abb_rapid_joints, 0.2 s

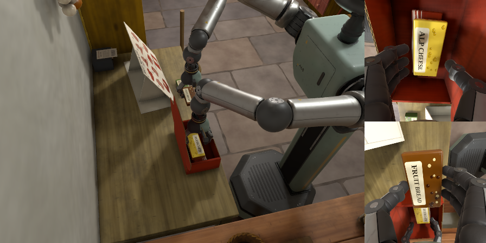R joints 115 34 -127 101 -64 16 -27, 547 -219 978, 0 1 -100, -100 -1 0, 54, tips 0 -37 145, 23 35 146, 0 35 147, -23 35 147. L joints 100 4 -116 77 -67 15 -15, 571 2 923, 1 0 -100, 100 2 1, 62, tips 0 44 145, 23 -35 147, 0 -36 147, -23 -36 147. Torso joints 766. Base. Camera 796 666 1961, -14 -59 -79, -97 22 1
T_ROB_R: MoveAbsJ [115.4,33.9,-126.8,100.6,-64.1,16.5,-26.8], vmax, fine, tool0;
T_ROB_R: g_MoveTo 54.4;
T_ROB_R: Set_thumb [0.0,-37.2,145.0];
T_ROB_R: Set_index [23.0,34.8,146.3];
T_ROB_R: Set_middle [0.0,34.9,146.9];
T_ROB_R: Set_ring [-23.0,34.9,146.7];
T_ROB_L: MoveAbsJ [100.2,4.0,-116.0,77.0,-67.0,14.8,-15.1], vmax, fine, tool0;
T_ROB_L: g_MoveTo 62.3;
T_ROB_L: Set_thumb [0.0,44.0,145.0];
T_ROB_L: Set_index [23.0,-35.2,147.1];
T_ROB_L: Set_middle [0.0,-35.9,146.7];
T_ROB_L: Set_ring [-23.0,-36.0,146.5];
Set_torso [766.3];
Set_base [0.0,0.0,0.0];

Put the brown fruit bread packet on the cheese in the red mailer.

T_ROB_R: MoveAbsJ [113.1,27.2,-123.5,98.8,-64.3,16.7,-21.2], vmax, fine, tool0;
T_ROB_R: g_MoveTo 39.3;
T_ROB_R: Set_thumb [0.0,-31.2,144.2];
T_ROB_R: Set_index [23.0,31.6,146.0];
T_ROB_R: Set_middle [0.0,31.4,146.0];
T_ROB_R: Set_ring [-23.0,31.2,145.9];
T_ROB_L: MoveAbsJ [104.4,7.0,-115.2,82.6,-68.1,16.6,-13.2], vmax, fine, tool0;
T_ROB_L: g_MoveTo 68.5;
T_ROB_L: Set_thumb [0.0,45.0,145.0];
T_ROB_L: Set_index [23.0,-41.4,147.0];
T_ROB_L: Set_middle [0.0,-40.9,146.5];
T_ROB_L: Set_ring [-23.0,-40.9,146.3];
Set_base [-0.1,-0.1,0.0];
